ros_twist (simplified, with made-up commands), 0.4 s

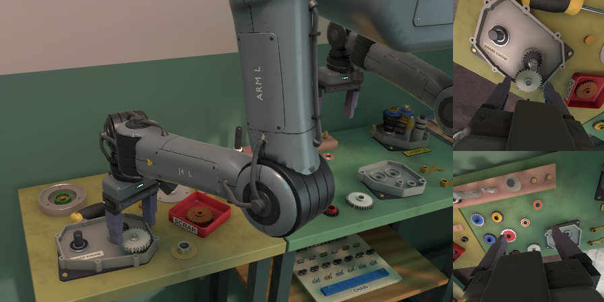R 428 -221 156, 0 0 -100, 0 -100 0, 94. L 278 331 66, 0 0 -100, 42 -91 0, 71. Base. Camera -480 511 682, 78 -38 -50, -41 -91 5

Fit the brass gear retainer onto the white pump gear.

right_twist: {linear: {x: 0.000, y: 0.000, z: 0.000}, angular: {x: 0.00, y: 0.00, z: 0.00}}
right_gripper: {position: 0.094}
left_twist: {linear: {x: 0.134, y: -0.054, z: 0.088}, angular: {x: 0.00, y: -0.01, z: 0.00}}
left_gripper: {position: 0.028}
cmd_vel: {linear: {x: 0.000, y: 0.000}, angular: {z: 0.000}}
